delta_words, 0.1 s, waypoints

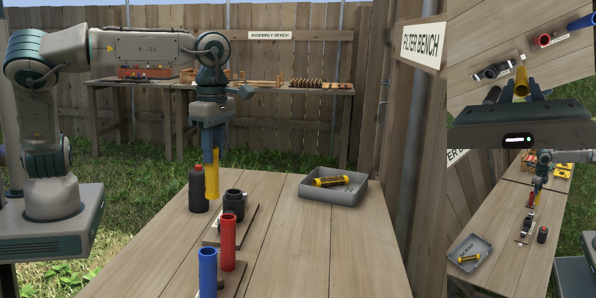R -22 255 863, 1 100 1, -53 1 -85, 31. Camera 479, 0 27 96, 100 0 0

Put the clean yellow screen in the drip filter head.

R right 19 up 8 away 48 ccw 11 close 4
